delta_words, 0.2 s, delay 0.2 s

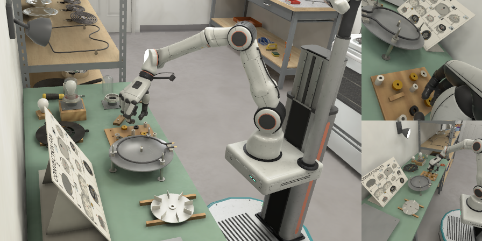R -127 879 1557, -2 100 -6, -56 -6 -83, 17, tips 24 40 155, 24 94 156, 9 62 106, -14 57 94, -30 55 85. Base. Camera 919, 4 48 88, 100 -8 0

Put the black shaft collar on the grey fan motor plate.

R down 10 away 1 tipaway 0 close 1t500500500i500500500m500500500r500500500l500500500 B500500500
